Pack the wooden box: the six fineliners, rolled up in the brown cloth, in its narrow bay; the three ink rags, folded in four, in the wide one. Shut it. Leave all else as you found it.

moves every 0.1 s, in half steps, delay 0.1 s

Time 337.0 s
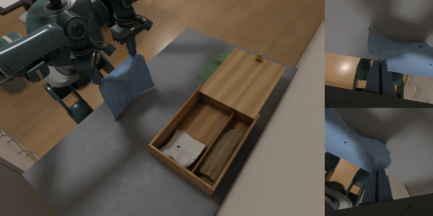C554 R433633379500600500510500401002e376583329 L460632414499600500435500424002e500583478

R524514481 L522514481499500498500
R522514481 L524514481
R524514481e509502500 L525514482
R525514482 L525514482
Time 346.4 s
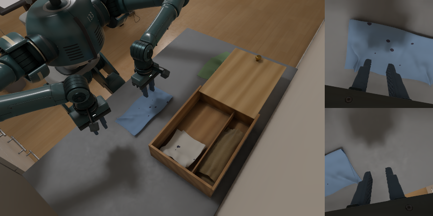C554 R433660347500600500422500438026e362598322 L472669395500600500438501422029e504602462

R497498484500528500500 L495502478
R498496486500528500500 L495502478499500498500e491494480
R497496484500528500500 L495502478499500498500
R497498484500528500500 L497502477
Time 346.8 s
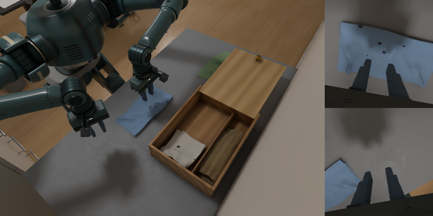C554 R433659344500600500411500455026e360597322 L471669390501600499438500422029e502602457

R496498486500526500500 L497504479499500498500
R497496488498524501500 L496502482
R498496490498520501500 L497502484
R499498492500514500500 L499502487
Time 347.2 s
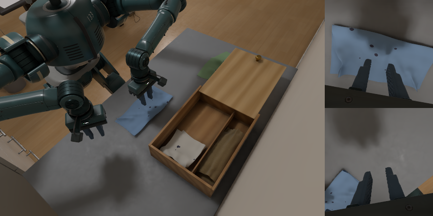C554 R432658341500600500404500474026e358597322 L470670386502600499438501422029e500602453

R499500494500510500500 L499502492497500499500
R500500496500506500500 L498500496
L499500498500500500500
hold
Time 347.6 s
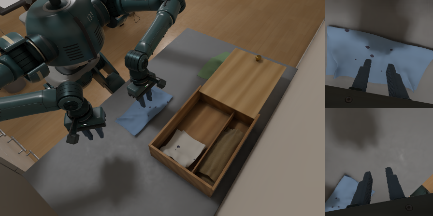C554 R432658339500600500402500482026e358597322 L469670384503600498438500422029e500603452

L500500500
hold
L500508500
L498518501
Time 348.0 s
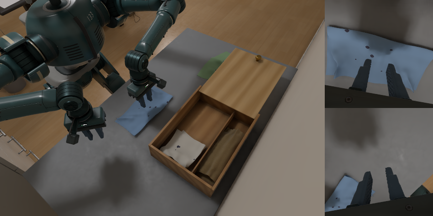C554 R432658339500600500402500482026e358597322 L470670384503600498438500422029e500603452

L496528502
L496530502501500502500
L496530502
L496530502
